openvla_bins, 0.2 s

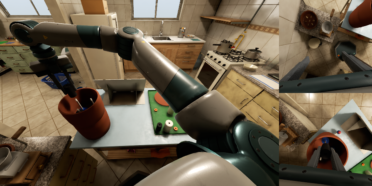R -372 -16 496, 0 73 68, 75 -45 49, 35. L -573 179 83, 0 73 68, 86 -35 38, 128. Base. Head -31 43. Camera 689, 0 -73 -68

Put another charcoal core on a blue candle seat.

128 137 135 128 128 128 50 128 128 128 128 128 128 255 128 128 128 128 128
